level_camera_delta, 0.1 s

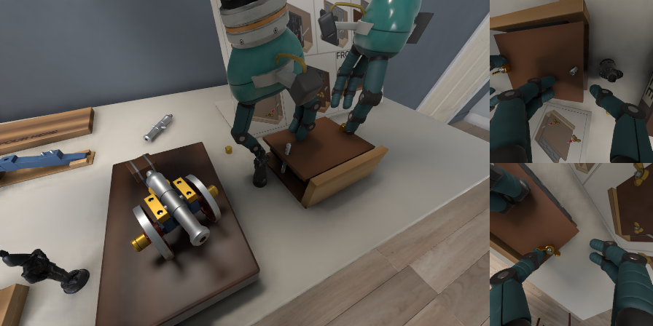R 181 152 288, -1 100 -1, 21 1 98, 69, tips 0 -51 146, 12 36 146, -12 36 146. L 55 172 228, 28 95 11, -88 30 -36, 53, tips 0 37 146, 12 -32 146, -12 -34 146. Base. Head 15 45. Camera 225, 0 71 71, 100 0 0

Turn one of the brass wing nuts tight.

R501502502500500500479t500518499i500501500m500500500 L499515500497500504507t500500500i500494503m500492503 B500500500 E501500
